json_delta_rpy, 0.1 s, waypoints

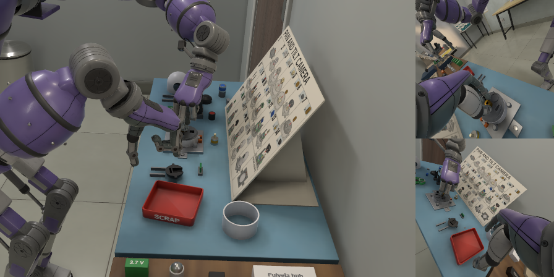R 536 -246 153, 0 0 -100, 82 57 -1, 46, tips 15 5 124, 15 88 125, 7 44 74, -10 40 66. L 533 33 60, 0 2 -100, 25 97 2, 11, tips 15 -35 124, 24 -61 125, 6 -61 125, -10 -43 56. Base. Camera 721 -887 633, -11 83 -55, 98 17 6

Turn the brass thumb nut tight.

{"right": {"position": {"x": -0.5, "y": 0.8, "z": 0.7}, "rotation": {"roll": -0.1, "pitch": 0.0, "yaw": 0.0}, "grip": 0.49, "thumb": {"thumb_x": 0.0, "thumb_y": 0.1, "thumb_z": 0.0}, "index": {"index_x": 0.1, "index_y": 0.4, "index_z": 0.0}, "middle": {"middle_x": 0.0, "middle_y": 0.0, "middle_z": -0.5}, "ring": {"ring_x": 0.0, "ring_y": 0.0, "ring_z": 0.1}}, "left": {"position": {"x": -2.2, "y": 0.5, "z": 0.0}, "rotation": {"roll": -0.6, "pitch": 0.2, "yaw": 37.8}, "grip": 0.14, "thumb": {"thumb_x": 0.0, "thumb_y": 2.1, "thumb_z": 0.0}, "index": {"index_x": 0.0, "index_y": -0.4, "index_z": 0.1}, "middle": {"middle_x": 0.0, "middle_y": -0.3, "middle_z": 1.0}, "ring": {"ring_x": 0.0, "ring_y": 1.0, "ring_z": 5.0}}, "base": {"forward": -0.5, "left": 0.0, "turn_left": 0.0}}
